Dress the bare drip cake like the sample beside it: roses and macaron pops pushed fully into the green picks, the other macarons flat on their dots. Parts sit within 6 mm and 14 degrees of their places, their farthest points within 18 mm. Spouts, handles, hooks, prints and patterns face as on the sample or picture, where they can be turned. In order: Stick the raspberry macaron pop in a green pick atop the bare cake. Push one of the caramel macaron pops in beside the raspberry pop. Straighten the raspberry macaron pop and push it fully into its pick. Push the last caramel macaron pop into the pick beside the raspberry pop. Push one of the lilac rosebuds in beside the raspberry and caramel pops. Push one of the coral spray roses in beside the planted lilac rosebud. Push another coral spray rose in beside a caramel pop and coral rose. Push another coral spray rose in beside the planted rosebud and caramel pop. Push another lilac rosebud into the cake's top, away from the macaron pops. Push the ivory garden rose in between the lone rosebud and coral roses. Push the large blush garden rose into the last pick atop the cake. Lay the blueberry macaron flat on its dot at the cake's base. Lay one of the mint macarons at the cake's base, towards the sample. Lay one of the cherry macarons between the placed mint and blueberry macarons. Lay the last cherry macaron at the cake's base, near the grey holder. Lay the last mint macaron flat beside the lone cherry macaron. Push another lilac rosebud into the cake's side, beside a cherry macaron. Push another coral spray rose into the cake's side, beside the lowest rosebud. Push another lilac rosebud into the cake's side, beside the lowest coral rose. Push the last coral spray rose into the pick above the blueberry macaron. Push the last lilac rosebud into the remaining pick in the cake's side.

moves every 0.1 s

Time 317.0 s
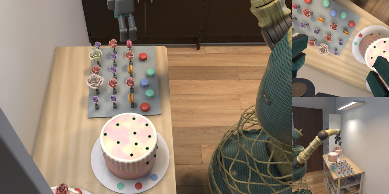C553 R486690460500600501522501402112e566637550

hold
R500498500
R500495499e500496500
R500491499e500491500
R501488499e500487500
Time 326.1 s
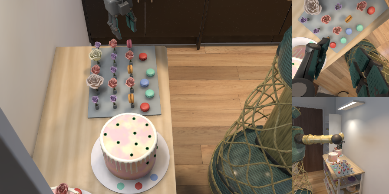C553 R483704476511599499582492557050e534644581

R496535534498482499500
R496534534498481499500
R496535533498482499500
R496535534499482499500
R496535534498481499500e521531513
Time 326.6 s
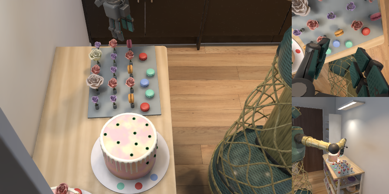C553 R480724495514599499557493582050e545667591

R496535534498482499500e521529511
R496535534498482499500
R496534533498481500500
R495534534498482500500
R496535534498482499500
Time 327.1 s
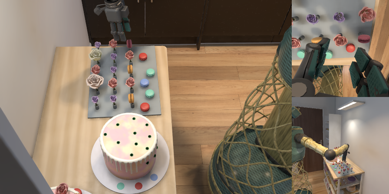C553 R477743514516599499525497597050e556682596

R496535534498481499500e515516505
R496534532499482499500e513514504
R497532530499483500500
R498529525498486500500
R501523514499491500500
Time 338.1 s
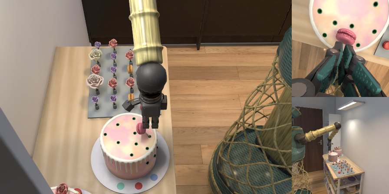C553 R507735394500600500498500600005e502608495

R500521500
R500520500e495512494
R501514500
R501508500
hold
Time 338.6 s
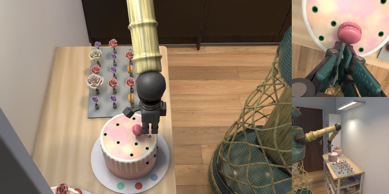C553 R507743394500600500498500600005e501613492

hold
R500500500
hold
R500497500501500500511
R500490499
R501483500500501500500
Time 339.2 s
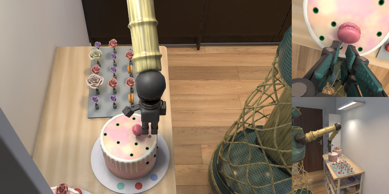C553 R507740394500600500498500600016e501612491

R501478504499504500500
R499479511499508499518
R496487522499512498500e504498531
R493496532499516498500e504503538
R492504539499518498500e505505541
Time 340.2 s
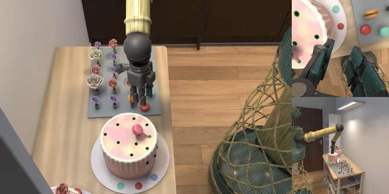C553 R500740429506600495552502586034e508614529

R492512543500518498500e513516544
R492513542500518498500e515518544
R492512542499518498500
R492512543499517498500
R492513543500517498500
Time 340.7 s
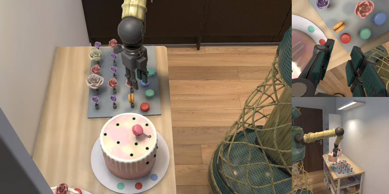C553 R495746453507599490577501564034e517625555

R492513542500518498500e524528545
R491512542500518498500e527535545
R492511540500516498500e528537541
R494510532500513498500e526536535
R495508525500511499500
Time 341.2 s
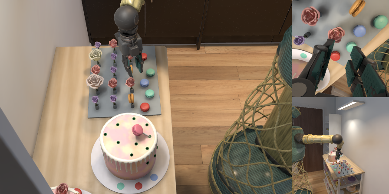C553 R490753474508599487592498538034e532644579

R495507523500510499500
R496506522500510499500
R497505521500509499500e531559522
R496505521501508499500
R495506521501508499500
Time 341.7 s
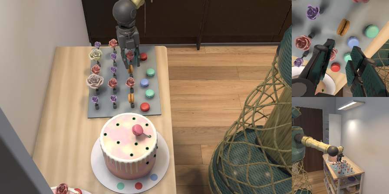C553 R488756486508598484597496522034e548673592

R495507522500510499500e523526511
R496509528500512499500e528528512
R497511524500510499500
R499514511501506500500
R500511501
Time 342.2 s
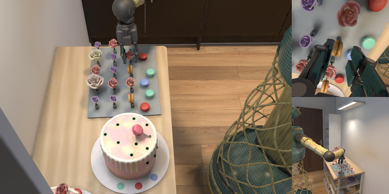C553 R486763496507598483600494506034e559685596

hold
hold
hold
hold
hold
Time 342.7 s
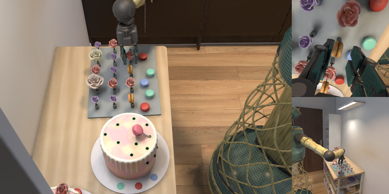C553 R486763496507598483600494506034e558685596

R500500499
R500499498
R500499498
hold
hold
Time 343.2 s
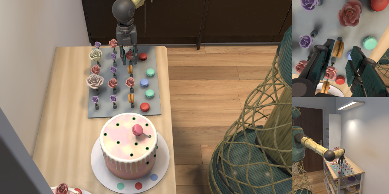C553 R485763495507598484600494506034e558684596

hold
R500505499
R499513498500500501500
R499521495500500502500e493496497
R501525494
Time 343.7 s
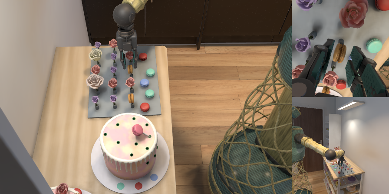C553 R485770494505599484600496506034e555682595

R502521496
R503513497
hold
hold
R501500500
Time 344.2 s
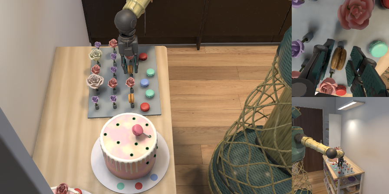C553 R486775493505599484600496506034e552679594

R500500500500500500486
hold
hold
hold
hold
R501500499500500501496
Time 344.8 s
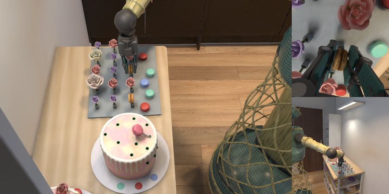C553 R486775493505599484600496506024e552679594

hold
hold
hold
hold
R500494499
R500488500
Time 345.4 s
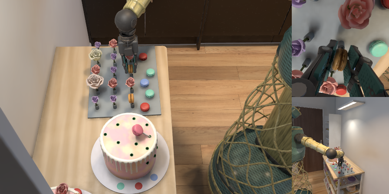C553 R486774493504599483600497506024e553679594

R500483500e507507503
R500481499e507507503
R500479500e506505502
R500478499e505504502
R502474495e502501501
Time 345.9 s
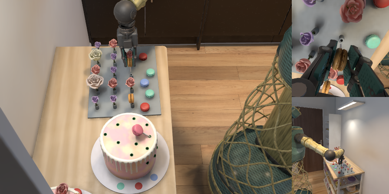C553 R486763493504599483600497506024e557683596

R505470489e499499500
R512470476e490490496
R518473463500500500500
R521478457
R522482456500501500500
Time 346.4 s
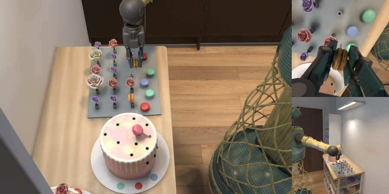C553 R494749477504599484600497506024e548673592

R522485457499501501500
R521486459
R520486459
R519486457499501500500e466445460
R517487455e467452455
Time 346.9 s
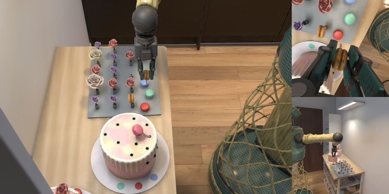C553 R505742454502599484600499504024e529640575

R514486452e467456448
R511484449499501500500e470459446
R506483447e473465443
R501483447e476472443
R495484447499501501500e480474445
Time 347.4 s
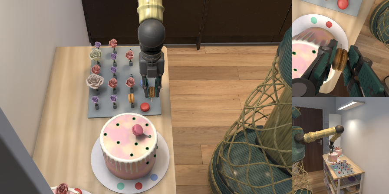C553 R508733427501599484600499503024e513619545

R491485449e484478448
R490486453e487485454
R492491461e490490463
R495501477e493498477
R498509493
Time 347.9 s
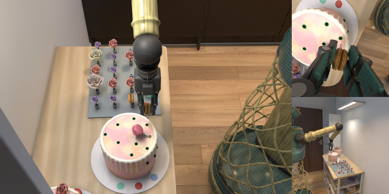C553 R505730408501599484600500502024e506611522

R499506499
hold
hold
hold
hold
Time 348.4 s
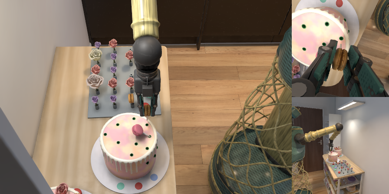C553 R505731408500598483600500502024e506612521

R500500501
R501500501
hold
hold
R500507500500501500500
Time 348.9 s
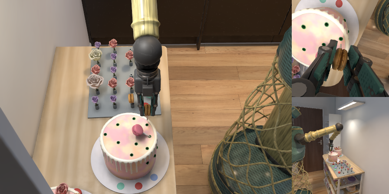C553 R505731408500598483600500502024e506612521

R499515501
R499518501
R499517500e495509496
R501517500
R501519500
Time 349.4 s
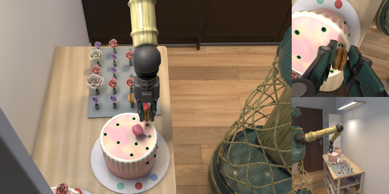C553 R504740408500598483600500501024e504616518

R501519500
R500519500
R500516500
R501513500e497507496
R501508500
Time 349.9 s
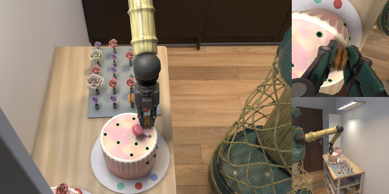C553 R504749408500598482600500501024e502619515

hold
hold
hold
R500501500500500499510
R500501500500500499505
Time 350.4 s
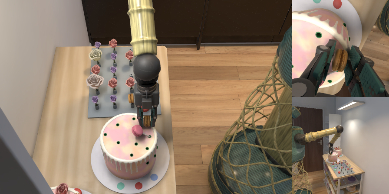C553 R504749408501598482600499501033e502620515

hold
hold
R501495500
R501489500
R500482500
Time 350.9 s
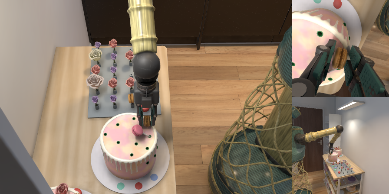C553 R504746408501598482600499501029e502619516

R500476499
R501475499501502499500e505491509
R502477499502506496500
R500481499502510494500
R498485499503514492500
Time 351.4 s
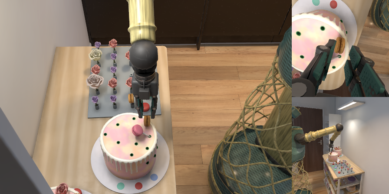C553 R504734408505599484599493490029e505614520

R498489498503516491521
R497491497504516491500e499502498
R496493496504516491500
R495495496505516490500
R495497496505515490500
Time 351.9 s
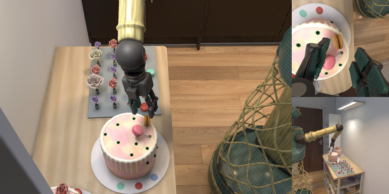C553 R502730407519598488589478459050e504614518

R494498495505516491500
R493498494505516492500
R493499494506516492500e496504489
R494500495507515491500
R493500495507515491500
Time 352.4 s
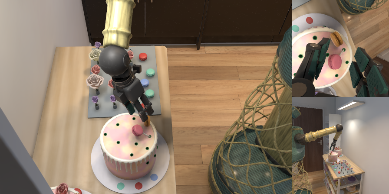C553 R498730404531595492568472433050e502615512

R493500494507515492500
R493500494507515492500
R493500494508515492500
R493499495509515492500e496504486
R493499495509514492500
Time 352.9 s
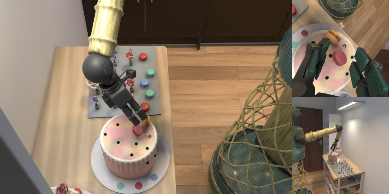C553 R494730401544590495541475412050e500616504

R493500494508514492500
R493500494509515493500
R493500495509515493500
R494500494509514492500
R493500495509514492500
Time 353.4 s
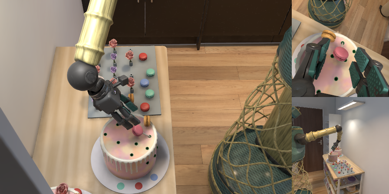C553 R490730398554584496515486402050e499618495

R493500495509513493500e497507488
R495501495509512493500
R499504496507509495500
R505507497503505497500
R507507498
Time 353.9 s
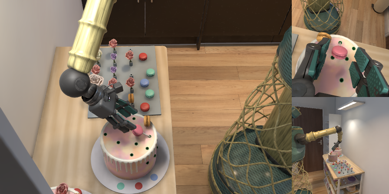C553 R489732396562578496495498400050e498621490

hold
hold
hold
R504505499500499501500
R509511498
R514519497500499501500
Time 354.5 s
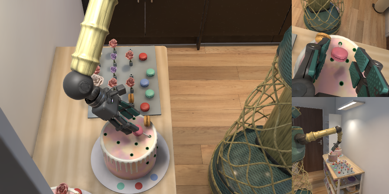C553 R491734395562579496496498400050e497622489

R517522497500498501500e498508496
R515518498
R509511500
R504504500
R502501500
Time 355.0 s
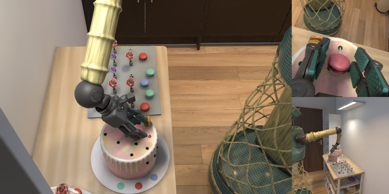C553 R497743395561579497498498400050e497625487

R501499499500500500492
hold
hold
R500500500
hold
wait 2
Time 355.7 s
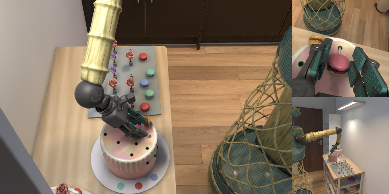C553 R497743395561579497498498400042e497625487

R501500500500500500497
hold
hold
hold
hold
R505498499500500507500
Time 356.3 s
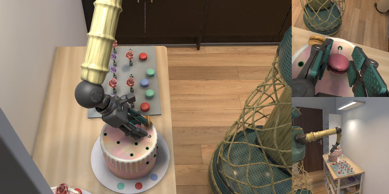C553 R497743395561579497498498400039e497625487

R508497499500500513500
R510495499501500515500
R510495499501499515500
R509496498501499516500
R509498498501499516500e513468488
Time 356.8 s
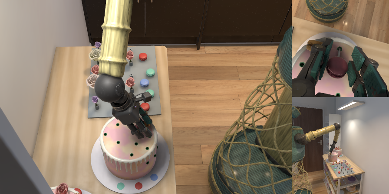C553 R501741394538593498499499400039e502609484

R510498498501499515500e515468483
R510498499500500515500
R510499499500500516500
R510499499501499516500
R510500499501499515500
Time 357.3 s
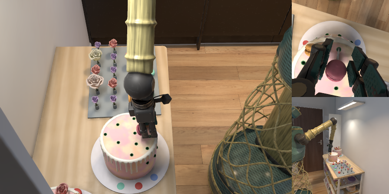C553 R506741394509600499500499400039e513589469

R510501499501499515500e536464446
R510501499501500515500e540468441
R509501499501500514500e544474440
R506502500501500509500
R503503500e518494474
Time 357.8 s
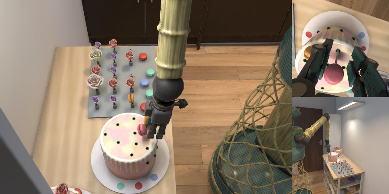C553 R510741394486599500501500400039e533575441

R499505501
R498505501
R500503500
hold
hold
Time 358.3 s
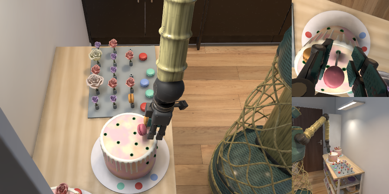C553 R511743394484599500501500400039e535575438

hold
hold
hold
R501495500
R500491500500499500511
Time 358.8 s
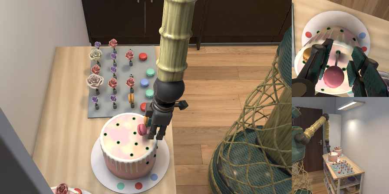C553 R511743394485599500501500400039e535575438

R499493500500500498500
R497498500500500495500
R494500500500500492500
R492500501501500490500
R491499500501501487500
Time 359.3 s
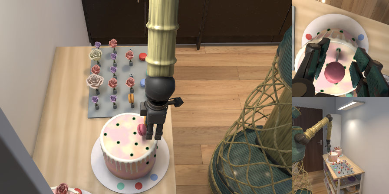C553 R508741394495600501502501400050e522581456

R491499500501501485500e461540554
R489499500501500483500
R487499500501500482500
R488499500501500483500
R492499500500500486500
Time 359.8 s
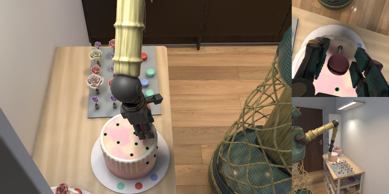C553 R503740394523597503501503400050e505602478

R496499499500500492500
hold
hold
R501500500500501500500
hold
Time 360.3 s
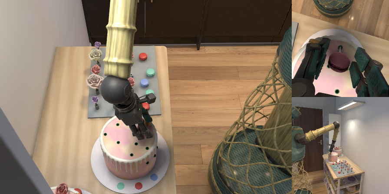C553 R501740394533594503501503400050e503606481

hold
R502503499
R504505498501501500491
hold
hold
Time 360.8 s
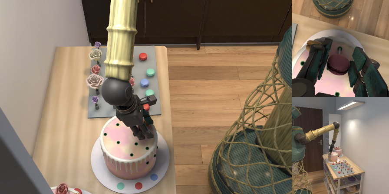C553 R502742394533594504500504400041e503607479

hold
hold
hold
hold
R501500500500500500497
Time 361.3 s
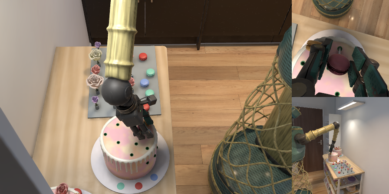C553 R502742394533594504500504400041e503607479

R501501500
hold
hold
hold
hold
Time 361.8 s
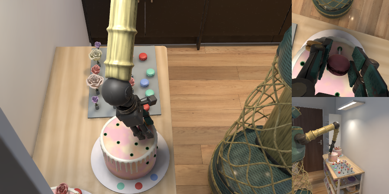C553 R502742394533594504500504400039e503607479

hold
hold
R499494500
R498489500500500502500e502494505
R501488500499499508500
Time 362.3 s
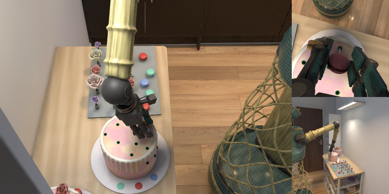C553 R502740394532595504500504400038e504606480

R506489500499499515500
R510490500498499518500
R512491500499499519500
R512493500499499520500
R511494500499499519500e540456454
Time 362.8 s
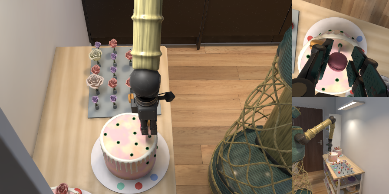C553 R506736394501600501501501400038e518583466

R509495501499499514500e535468461
R506497502499500510500e531476465
hold
R501500500500500502500
hold
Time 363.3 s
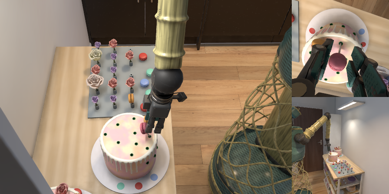C553 R509734395484599499502500400038e531572452

hold
hold
hold
R501500499
hold
